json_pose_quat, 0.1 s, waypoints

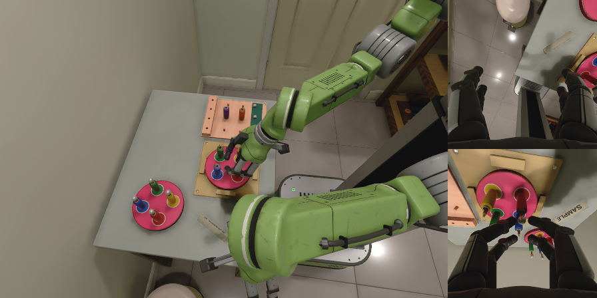R 477 87 104, 43 6 -90, -13 99 0, 18, tips 18 -17 146, 18 17 146, -18 17 146, -18 -17 146. L 426 331 164, -1 0 -100, 37 -93 0, 126, tips 18 74 147, 18 -74 147, -18 -74 147, -18 74 147. Base. Camera 468 393 696, 6 -51 -86, -99 -11 -1
{"right": {"position": [0.477, 0.087, 0.104], "rotation": [0.224, -0.061, 0.973, 0.015], "gripper": 0.018, "thumb": [0.018, -0.017, 0.146], "index": [0.018, 0.017, 0.146], "middle": [-0.018, 0.017, 0.146], "ring": [-0.018, -0.017, 0.146]}, "left": {"position": [0.426, 0.331, 0.164], "rotation": [0.001, -0.982, -0.187, 0.003], "gripper": 0.126, "thumb": [0.018, 0.074, 0.147], "index": [0.018, -0.074, 0.147], "middle": [-0.018, -0.074, 0.147], "ring": [-0.018, 0.074, 0.147]}, "base": [0.000, 0.000, 0.000]}

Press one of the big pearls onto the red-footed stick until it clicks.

{"right": {"position": [0.478, 0.087, 0.104], "rotation": [0.222, -0.062, 0.973, 0.017], "gripper": 0.011, "thumb": [0.018, -0.014, 0.146], "index": [0.018, 0.013, 0.146], "middle": [-0.018, 0.013, 0.146], "ring": [-0.018, -0.013, 0.146]}, "left": {"position": [0.425, 0.331, 0.164], "rotation": [-0.001, -0.983, -0.182, 0.001]}}
